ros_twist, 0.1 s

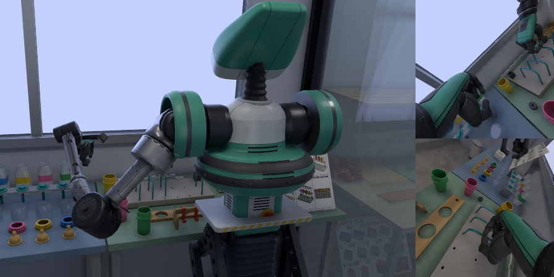R 470 141 111, -10 -17 -98, -2 99 -17, 0, tips 18 38 106, 19 53 108, 7 45 63, -10 43 56, -22 41 51. L 415 421 195, 29 -10 -95, -90 31 -31, 6, tips 18 -32 106, 18 -63 108, 7 -43 74, -10 -40 66, -21 -39 60. Base. Camera -945 484 724, 89 -33 -31, -32 -94 6

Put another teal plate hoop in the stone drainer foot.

right_twist: {linear: {x: 0.003, y: 0.001, z: -0.026}, angular: {x: 0.00, y: 0.00, z: 0.00}}
right_gripper: {position: 0.000}
right_thumb: {thumb_x: 0.000, thumb_y: 0.000, thumb_z: 0.000}
right_index: {index_x: 0.000, index_y: 0.000, index_z: 0.000}
right_middle: {middle_x: 0.000, middle_y: 0.000, middle_z: 0.000}
right_ring: {ring_x: 0.000, ring_y: 0.000, ring_z: 0.000}
right_little: {little_x: 0.000, little_y: 0.000, little_z: 0.000}
left_twist: {linear: {x: 0.000, y: 0.000, z: 0.000}, angular: {x: 0.00, y: 0.00, z: 0.00}}
left_gripper: {position: 0.006}
left_thumb: {thumb_x: 0.000, thumb_y: 0.000, thumb_z: 0.000}
left_index: {index_x: 0.000, index_y: 0.000, index_z: 0.000}
left_middle: {middle_x: 0.000, middle_y: 0.000, middle_z: 0.000}
left_ring: {ring_x: 0.000, ring_y: 0.000, ring_z: 0.000}
left_little: {little_x: 0.000, little_y: 0.000, little_z: 0.000}
cmd_vel: {linear: {x: 0.000, y: 0.000}, angular: {z: 0.00}}
